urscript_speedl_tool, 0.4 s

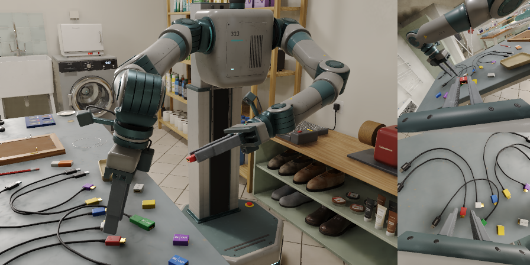R -167 366 584, -26 97 1, 2 0 100, 37. L -3 306 764, -85 21 -48, -41 30 86, 21. Camera 418, 0 31 95, 100 1 0

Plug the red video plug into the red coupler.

speedl(in_tool([-0.008, 0.001, 0.051, 0.01, 0.00, 0.03]), a=5) # right
rq_move(181) # right
speedl(in_tool([0.001, -0.002, 0.000, 0.00, 0.00, 0.00]), a=5) # left
rq_move(254) # left
